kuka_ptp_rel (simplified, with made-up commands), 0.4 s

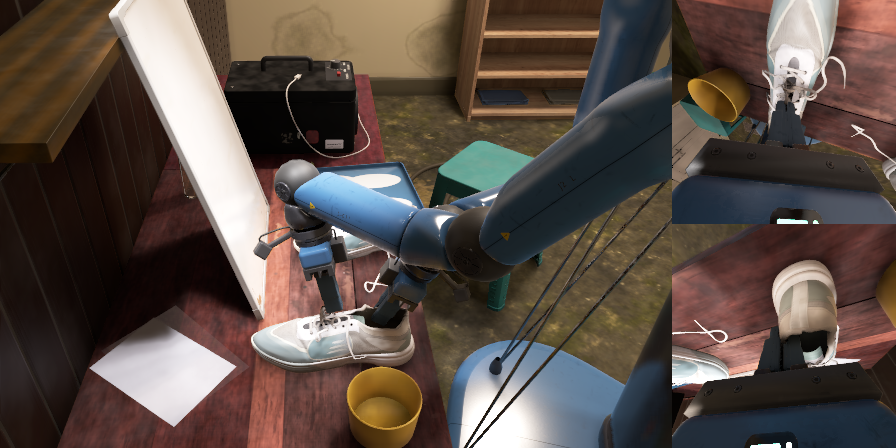R joints -44 -7 97 -15 -70 40, 394 15 57, 42 6 -91, -12 99 1, 8. L joints -23 25 66 -3 -112 -143, 472 60 107, -32 19 -93, 20 -94 -26, 0. Torso joints 497. Base. Camera 293 772 825, 19 -78 -60, -97 -25 1

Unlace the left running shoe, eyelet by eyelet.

R: PTP_REL {A1 0.01, A2 0.03, A3 -0.05, A4 0.01, A5 0.01, A6 -0.01}
R: GRIP(0.0)
L: PTP_REL {A1 3.79, A2 -11.44, A3 26.89, A4 -1.32, A5 0.14, A6 -4.51}
L: GRIP(0.0)
